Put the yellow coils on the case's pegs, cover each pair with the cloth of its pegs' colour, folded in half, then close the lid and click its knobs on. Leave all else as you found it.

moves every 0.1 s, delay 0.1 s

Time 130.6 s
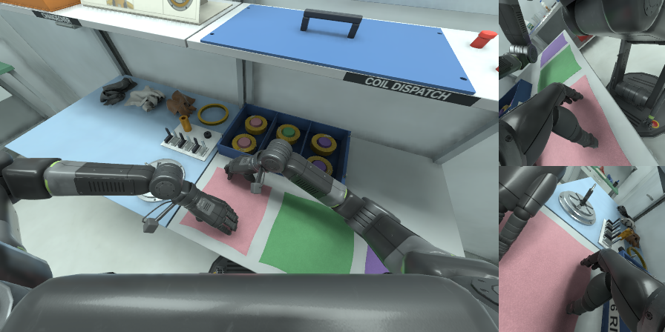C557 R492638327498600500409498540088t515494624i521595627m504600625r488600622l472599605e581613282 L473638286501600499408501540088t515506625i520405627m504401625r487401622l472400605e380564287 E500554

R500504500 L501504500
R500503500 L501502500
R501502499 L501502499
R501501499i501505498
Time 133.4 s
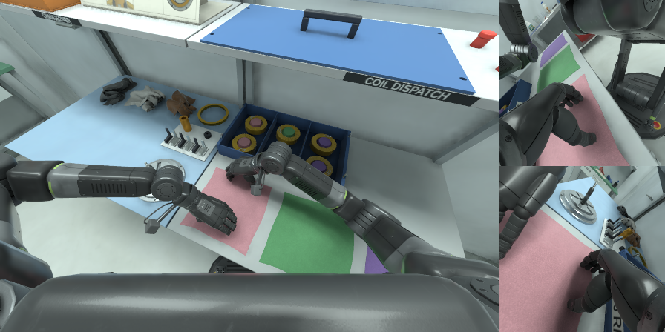C557 R492640327498600501409498540072t515502624i521589625m504588625r488588622l472590609e581613281 L473640287502600499409503540070t515496624i521410625m504412625r488411622l472408608e380565287 E500554

Rt500518500i500491500m500498500r500495500l500495500 Lt500494500i500505500m500501500r500506500l500507501
Rt501526499i500488500m500495500 Lt500499500i500501500r500502500
Rt500502500i500502500m500499500r499502500l500499500 Lt500499500r500499500l501500500
Rt500494500l500502500 Ll501498500
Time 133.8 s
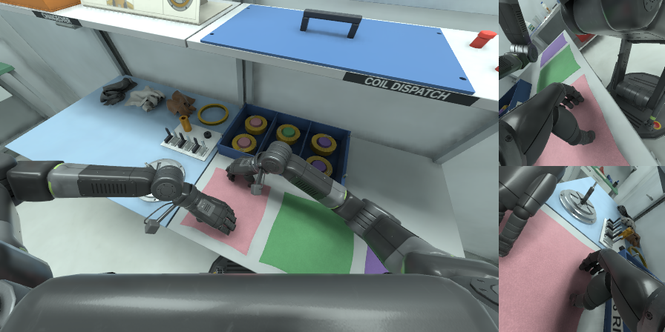C557 R492640327498600501409498540050t515517624i520579626m504585625r488584622l473585609e581613281 L473640287502600499408503540066t515494624i521414625m504413625r488414622l472414609e380565287 E500554

Rt499487500r500503500 Lt500499500
Rt500489500 Ll500499500
Rt500490500l500501500 Ll499498500
R501499500l500501500
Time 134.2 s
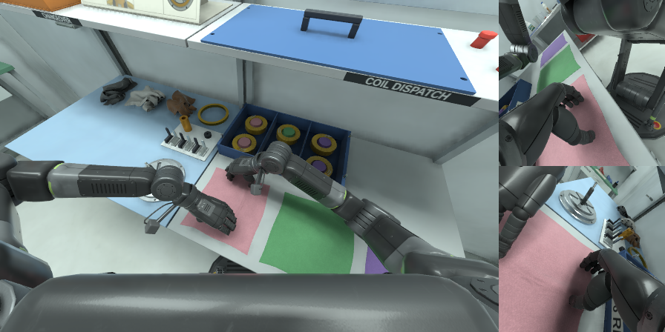C557 R492640327498600501409497540064t515507625i521586626m504587625r488587622l473587609e581613281 L473640287502600499409503540065t515493624i521413625m504413625r488412622l473411609e380565287 E500554

Rl500501500 Lt501499500
Rt500496499l500502500
Rt500503500
Rt500505500
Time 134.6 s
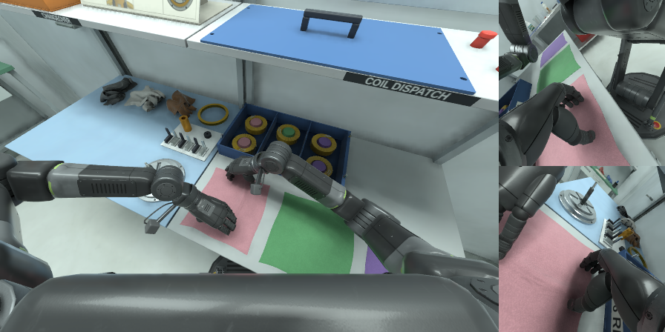C557 R492640327498600501409498540070t515502624i521586626m504587625r488587622l472590609e580613281 L473640287502600499409503540065t515493624i521413625m504413625r488412622l472410609e380565287 E500554

hold
hold
R501500499500500499500 L501500499500500501500
R500501499499500498500 L501500499501500502500t500499501
